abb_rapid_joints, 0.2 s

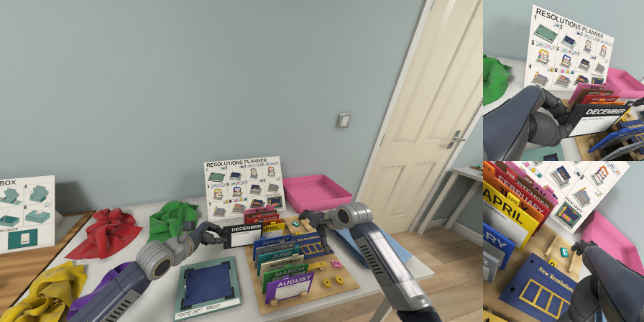R joints 69 50 -57 92 46 -79 0, 523 -397 76, 0 0 -100, 100 0 0, 96, tips 15 -36 106, 21 130 107, 4 130 108, -12 131 105, -30 123 86. L joints 37 50 -77 96 48 -40 70, 544 -44 125, 1 -83 -56, -100 -1 0, 0, tips 16 -40 124, 24 -54 125, 7 -54 125, -10 -40 59, -21 -41 53. Torso joints 480. Base. Head -12 24. Camera 124 -20 616, 89 -19 -41, -21 -98 0
T_ROB_R: MoveAbsJ [69.2,50.3,-57.0,91.9,46.1,-79.0,-0.1], vmax, fine, tool0;
T_ROB_R: g_MoveTo 96.0;
T_ROB_R: Set_thumb [15.1,-36.3,106.5];
T_ROB_R: Set_index [20.9,129.7,106.8];
T_ROB_R: Set_middle [3.7,130.0,108.3];
T_ROB_R: Set_ring [-12.2,130.8,104.9];
T_ROB_R: Set_little [-29.9,122.8,86.1];
T_ROB_L: MoveAbsJ [37.2,49.9,-76.6,96.0,48.0,-40.4,70.4], vmax, fine, tool0;
T_ROB_L: g_MoveTo 0.0;
T_ROB_L: Set_thumb [15.5,-39.9,123.9];
T_ROB_L: Set_index [23.6,-54.0,125.3];
T_ROB_L: Set_middle [7.1,-53.5,124.9];
T_ROB_L: Set_ring [-9.6,-40.5,58.8];
T_ROB_L: Set_little [-21.4,-40.6,53.4];
Set_torso [479.8];
Set_base [0.0,0.0,0.0];
Set_head [-12.0,24.0];

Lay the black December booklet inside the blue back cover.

T_ROB_R: MoveAbsJ [69.2,50.2,-57.1,91.9,46.1,-78.9,-0.1], vmax, fine, tool0;
T_ROB_R: Set_thumb [14.9,-36.7,106.3];
T_ROB_R: Set_index [20.9,129.7,106.7];
T_ROB_R: Set_middle [3.7,130.2,108.2];
T_ROB_R: Set_ring [-12.1,130.9,104.8];
T_ROB_R: Set_little [-30.5,125.0,82.8];
T_ROB_L: MoveAbsJ [43.2,53.8,-76.5,97.9,58.9,-44.7,65.8], vmax, fine, tool0;
T_ROB_L: Set_thumb [17.0,-56.4,117.6];
T_ROB_L: Set_index [21.6,-45.2,121.6];
T_ROB_L: Set_middle [5.4,-46.4,121.9];
T_ROB_L: Set_ring [-9.7,-41.0,57.0];
T_ROB_L: Set_little [-21.4,-41.7,51.8];
